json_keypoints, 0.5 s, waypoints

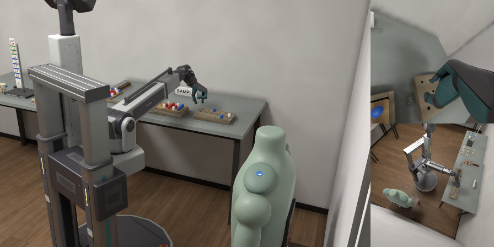R 729 80 867, -1 0 -100, 91 -42 -1, 11, tips 15 26 122, 15 69 123, 6 36 87, -9 31 78, -18 32 70. Base. Camera -931 -1347 1673, 67 62 -40, 69 -73 2
{"arm": {"points": [729.8, 79.4, 987.2, 715.0, 86.4, 867.3, 743.3, 73.4, 867.1], "thumb": [14.9, 26.2, 122.3], "index": [15.4, 68.6, 123.0], "middle": [6.2, 36.2, 86.9], "ring": [-8.5, 31.2, 78.3], "little": [-18.1, 32.0, 70.3]}, "base": [0.0, 0.0, 0.000]}

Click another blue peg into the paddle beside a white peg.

{"arm": {"points": [785.6, 12.5, 967.2, 771.8, 19.0, 847.2, 799.8, 6.1, 847.2], "thumb": [14.7, 26.4, 122.3], "index": [15.3, 69.0, 123.0], "middle": [6.2, 36.3, 87.1], "ring": [-8.6, 30.9, 77.3], "little": [-17.8, 32.1, 70.4]}, "base": [0.1, 0.0, 0.000]}
